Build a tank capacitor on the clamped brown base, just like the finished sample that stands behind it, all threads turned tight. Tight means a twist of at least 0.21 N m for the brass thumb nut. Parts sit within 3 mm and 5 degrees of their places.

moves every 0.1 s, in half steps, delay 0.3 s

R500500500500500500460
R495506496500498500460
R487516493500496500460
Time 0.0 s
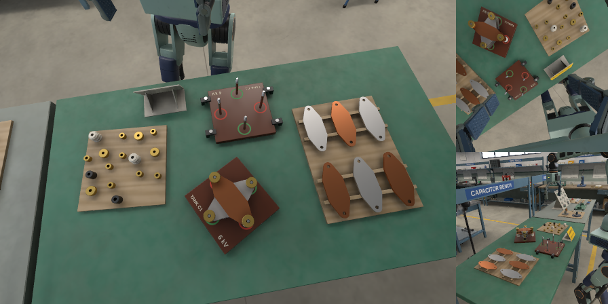C571 R474555320500600499403500523138e465481408

R473534485500492500460
R457554477500486500460
R445570471500482500460
R442576467500480500460
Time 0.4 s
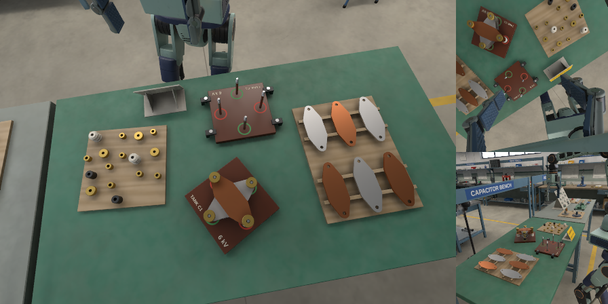C571 R472558319500600499402500520110e466481407

R440576468500480500466
R439576466498480501500
R438578465498478501500
R440580465498478501500
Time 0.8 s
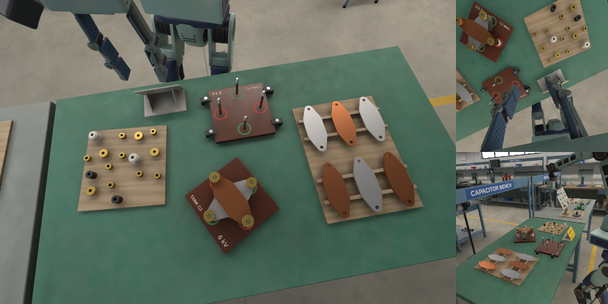C571 R458575312501600500400501505044e466485396

R440578465498480501500
R439578466497480500500
R440580468497480500500
R447584470498480501500
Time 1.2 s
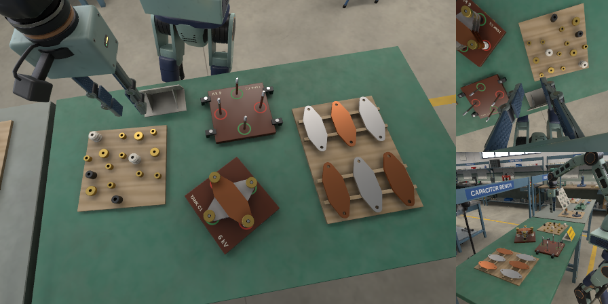C571 R447591305500600501400500490039e465489386

R454588472498480501500e482544443
R462590476498480501500e482546446
R471586485498482501500e482542456
R486576491497486500500e486534465
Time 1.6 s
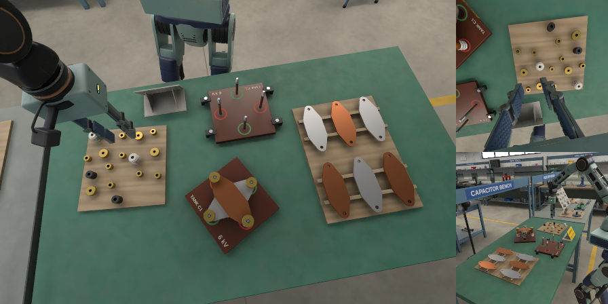C571 R433612297500600500404501473039e459500369

R495560496497492500500
R499538498
R501520502
hold
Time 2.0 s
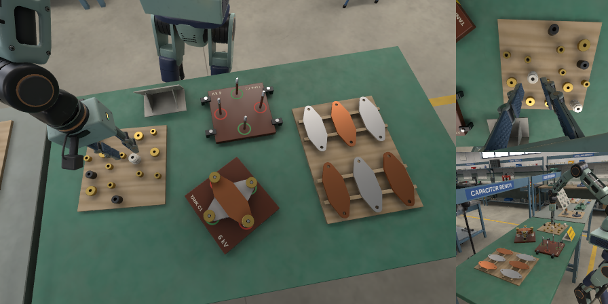C571 R429627294501600500407501463039e456507362

hold
hold
hold
R500510497
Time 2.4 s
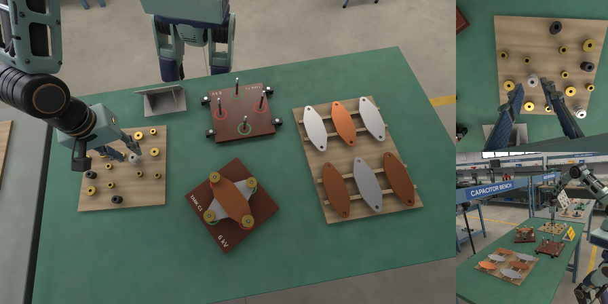C571 R429631295500600499407500463039e456509360

R499522496
R499534496
R500536497500498500500
R500532500
R498524501
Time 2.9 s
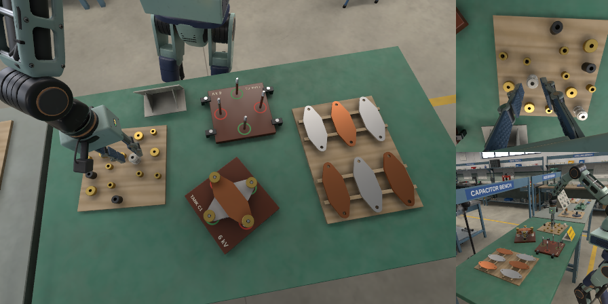C571 R429634294500600500407500463039e455511359

hold
hold
R500500500
hold
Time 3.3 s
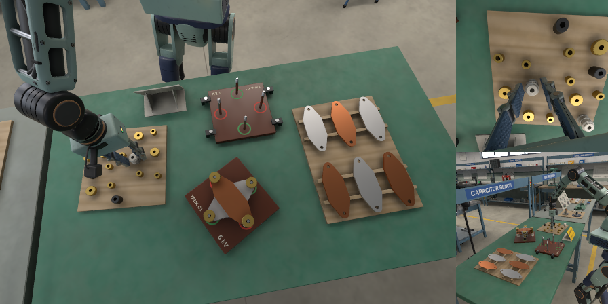C571 R429640294500600500407500462039e455514356

R500500500500500500461
hold
hold
hold
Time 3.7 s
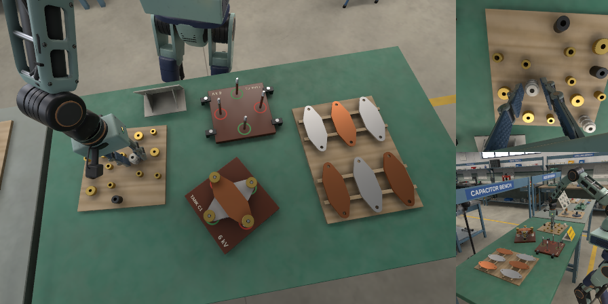C571 R429641294500600500407500462038e454514356

hold
hold
R500498500
R500486500
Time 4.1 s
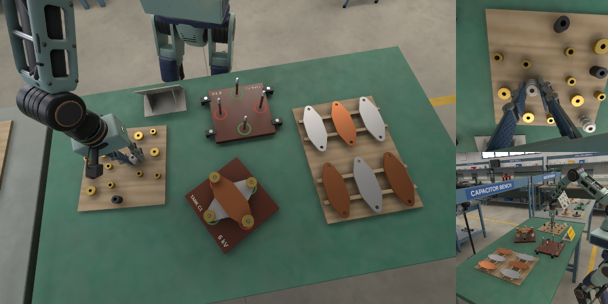C571 R429641294500600499407500462027e454514356

R500466500
R503436500
R510410503
R530402513
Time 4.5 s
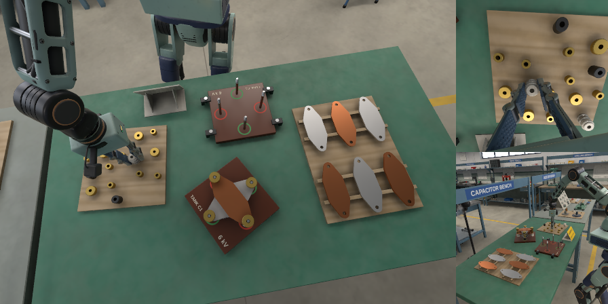C571 R429637294500600499407500462026e455512358

R550412522
R573436533
R592460541
R600482545
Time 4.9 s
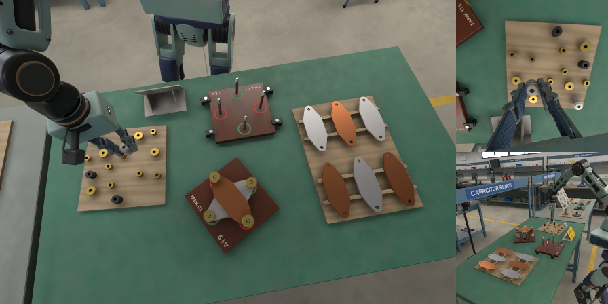C571 R433620296500600499407500462026e457504365

R601494546e544476542
R601500546
R602500545
R601500543
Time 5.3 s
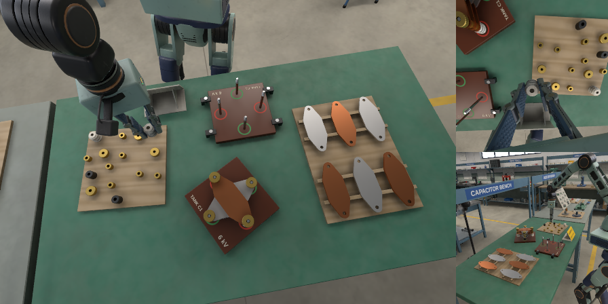C571 R456612306500600499407500462026e468493379

R602500545
R601500546
R601500546
R601500546
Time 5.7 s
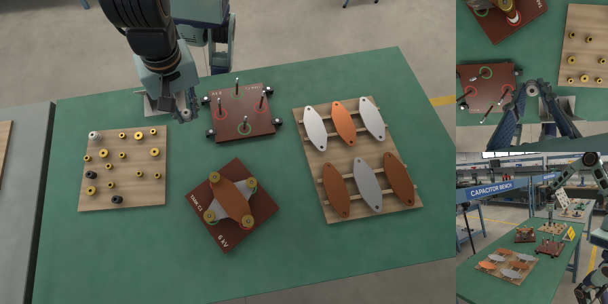C571 R475612315500600499407500462026e473491385

R602500545
R602500545
R601500546
R589502540500500500500
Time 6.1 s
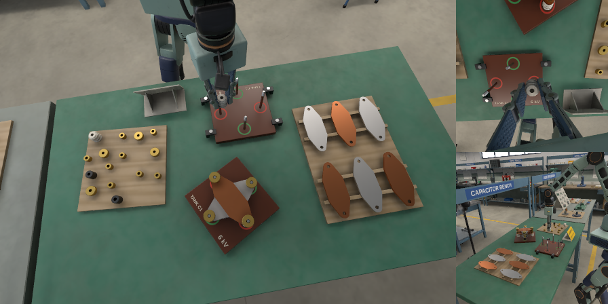C571 R501612327500600499407500462026e481488394

R576504533
R550508522
R527510512
R511508504
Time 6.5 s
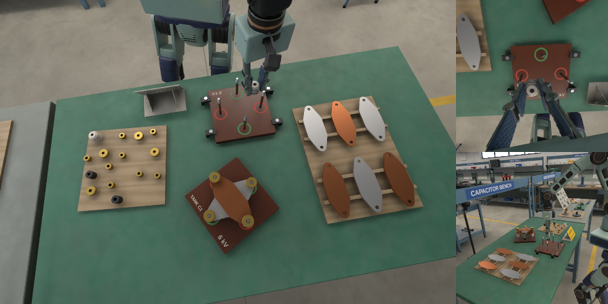C571 R520613336499600499407499462026e488489397

hold
R500500500
hold
R500500500
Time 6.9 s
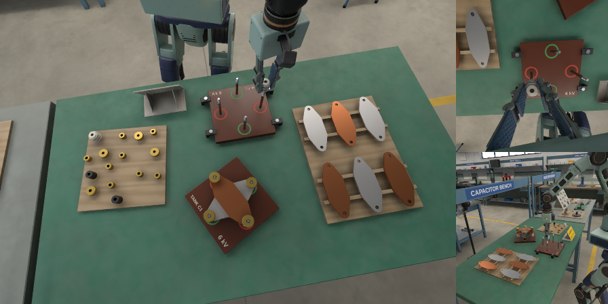C571 R524614337500600500407500462026e489490397

R500508500
R500516500e513508497
R500520500
R501520502
R500532500
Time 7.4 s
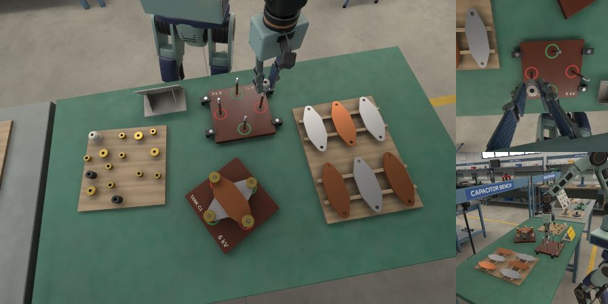C571 R524615338500600500407500462026e489490397

R500546500
R500556500
R500560500
R500558500
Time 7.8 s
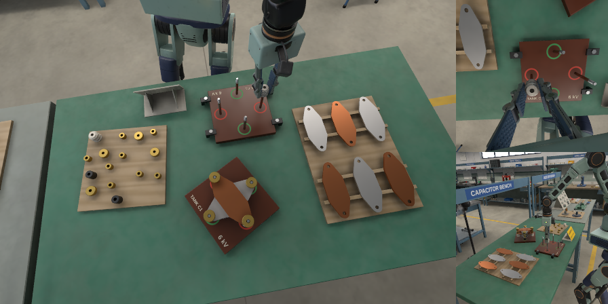C571 R524623337500600500407500462026e493493394

R500550500
R500536500
R500522500
hold
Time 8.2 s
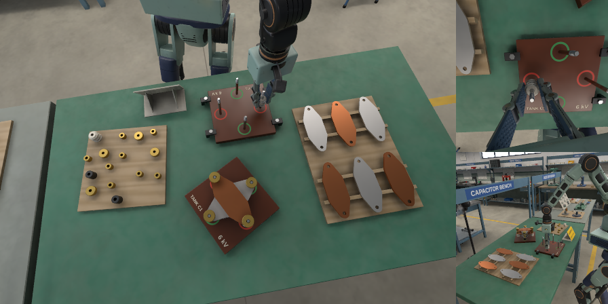C571 R524636338500600500407500462026e498499388

hold
R500500500
hold
R500500500502500499511
hold
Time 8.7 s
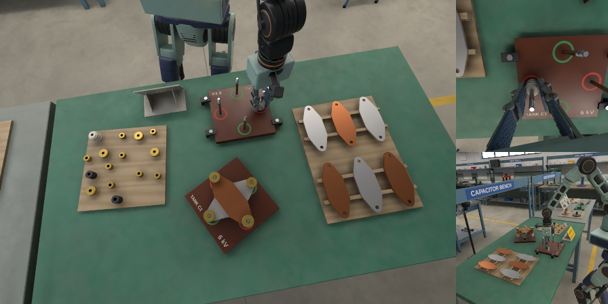C571 R524639338500600500407500462026e499500386

R500500500500500500500
R500500500
hold
hold
hold
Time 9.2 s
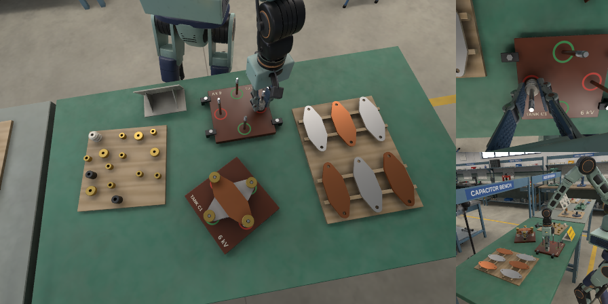C571 R524639337501600500407500462027e499500386

hold
R500486500
R500468500
R500442500
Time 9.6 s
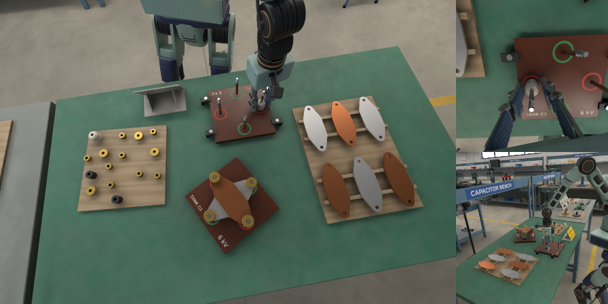C571 R524639337500600500407500462038e499500386

R499420498
R488408497
R474412495500500500503
R441442489501500502503
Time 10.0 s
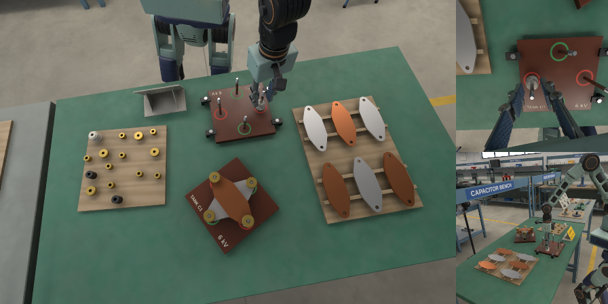C571 R524629337501600500407501462038e496497389

R409476484
R394496480e464488500
R395502482e469492496
R398500482e467494493
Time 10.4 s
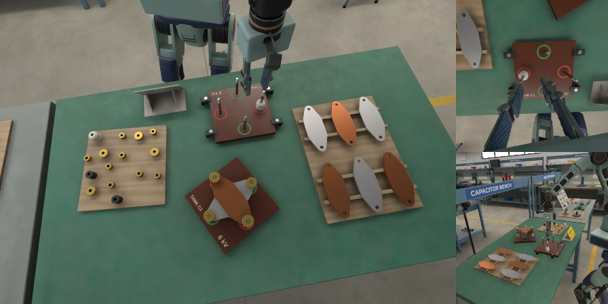C571 R515614336500600499407500462041e486489397

R394500480e466494491
R396500479500500500500e469496489
R397500481e472500486
R397502481
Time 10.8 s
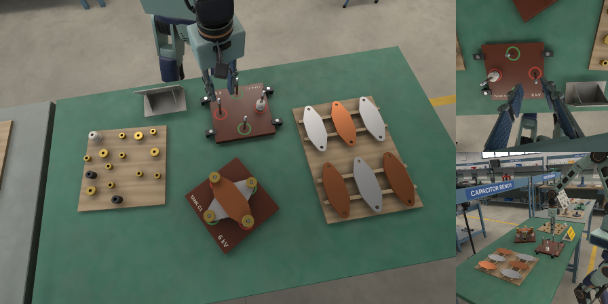C571 R492614331500600500407500462041e478487396

R395502482
R397500481
R397500481
R397500481
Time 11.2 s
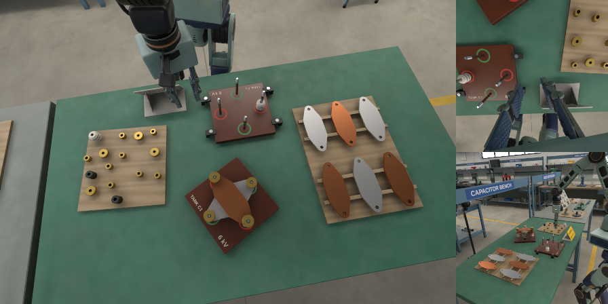C571 R466614326501600500407501462041e469487392

R397500481
R397500481
R397502481
R397500481
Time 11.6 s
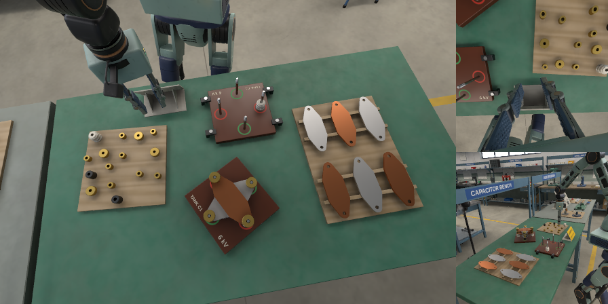C571 R446614322501600500407501462041e464488388

R397500481e466522466
R397504481e464526462
R397512481e458530462
R403530481
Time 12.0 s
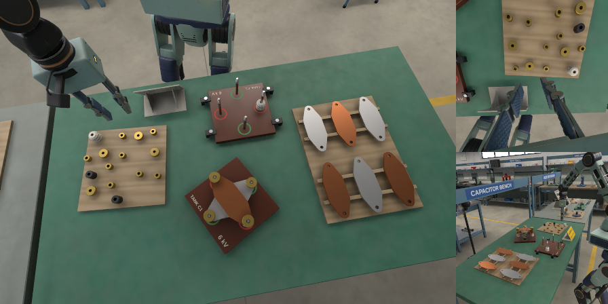C571 R420614317501600500408501462041e454493379

R417546483
R444558490
R471562495
R490550497
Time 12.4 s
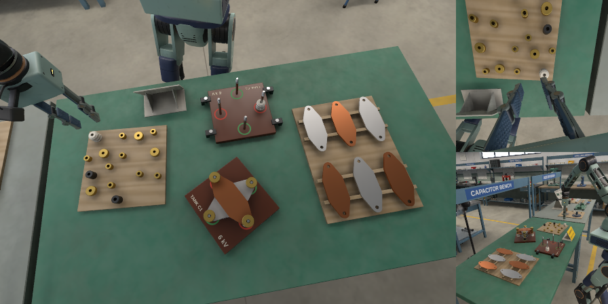C571 R401619314501600500407501462041e446498372

R499532498
R501514502
hold
hold
